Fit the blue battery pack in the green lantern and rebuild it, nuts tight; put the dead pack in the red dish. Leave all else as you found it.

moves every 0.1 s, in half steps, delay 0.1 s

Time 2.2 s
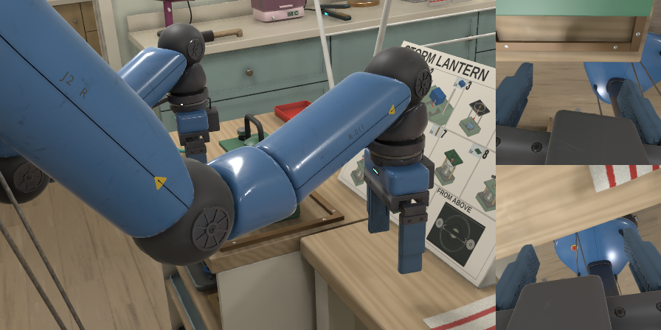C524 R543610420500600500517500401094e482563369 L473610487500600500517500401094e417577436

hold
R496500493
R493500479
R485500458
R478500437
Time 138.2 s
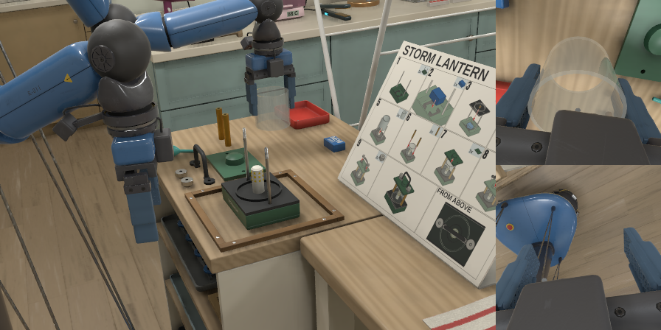C524 R462597428501600500510500400094e390563457 L508613581500600500406500466079e429555567

L478530592
L480526584
L486518561
L491510537
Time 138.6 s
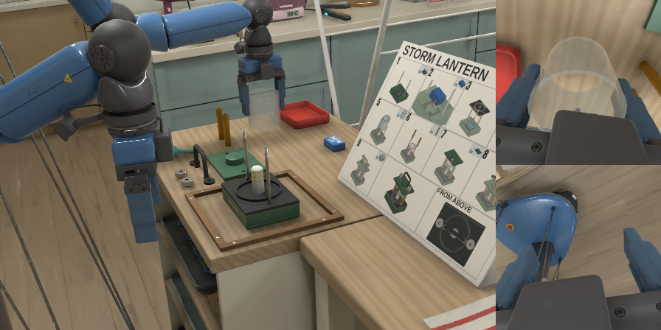C524 R462597429501600500510499400094e390563457 L503619598500600500406500466079e428555573

L497504517
hold
hold
hold
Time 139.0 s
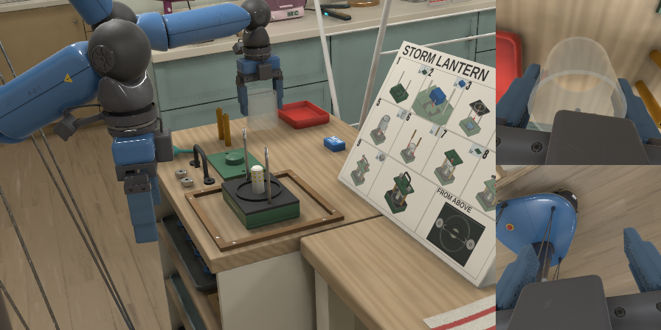C524 R462597428501600500510499400094e390563457 L503619601500600500406500466079e428555573

L500508500
L498518501
L500524500
L500526500
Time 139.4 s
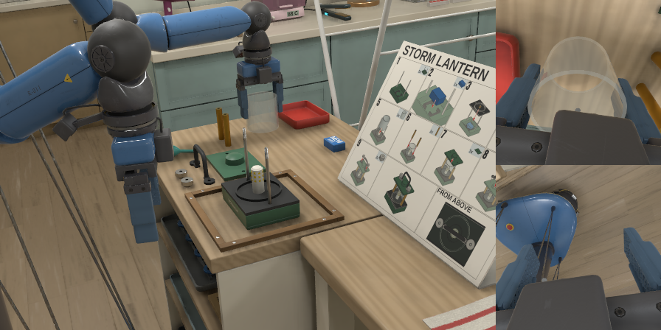C524 R462597429501600500510499400094e390563457 L503622601500600500406500466079e428555573

L500518500
L500510500500500500514
L500504500
hold
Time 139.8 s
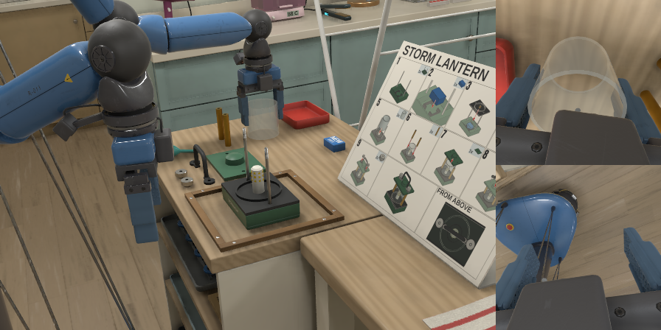C524 R462597428501600500510499400094e390563457 L503626601500600500406500466079e429555574

L500500500
hold
hold
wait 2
L500486500
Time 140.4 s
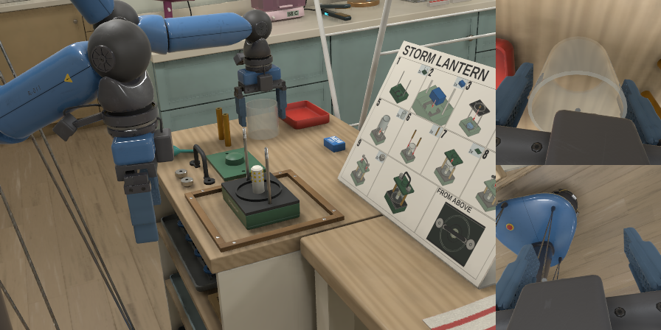C524 R462597429501600500510499400094e390563457 L503626601500600500406500466093e429555574

L500472500
L499450498
L498430494
L497428471
